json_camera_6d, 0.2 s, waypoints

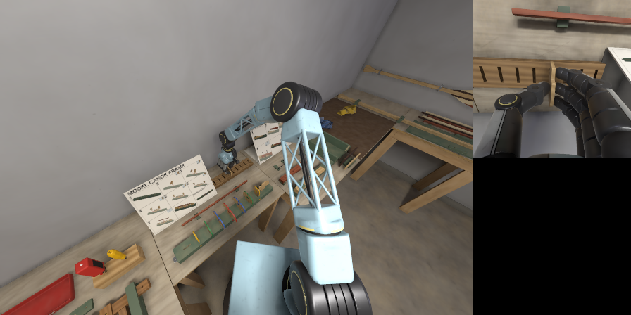R -61 73 1084, -6 70 71, -78 41 -47, 3, tips 0 -15 176, 30 12 178, 0 11 178, -30 11 178. Base. Camera 951, 0 -67 -74
{"arm": {"position": [-0.061, 0.073, 1.084], "rotation": [0.621, 0.585, -0.522, -0.782, 0.413, -0.467], "gripper": 0.003, "thumb": [0.000, -0.015, 0.176], "index": [0.030, 0.012, 0.178], "middle": [0.000, 0.011, 0.178], "ring": [-0.030, 0.011, 0.178]}, "base": [0.000, 0.000, 0.000]}

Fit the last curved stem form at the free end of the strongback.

{"arm": {"position": [-0.061, 0.073, 1.084], "rotation": [0.621, 0.585, -0.522, -0.782, 0.413, -0.467], "gripper": 0.000, "thumb": [0.000, 0.011, 0.162], "index": [0.030, -0.002, 0.172], "middle": [0.000, -0.004, 0.172], "ring": [-0.030, -0.002, 0.172]}, "base": [0.000, 0.000, 0.000]}
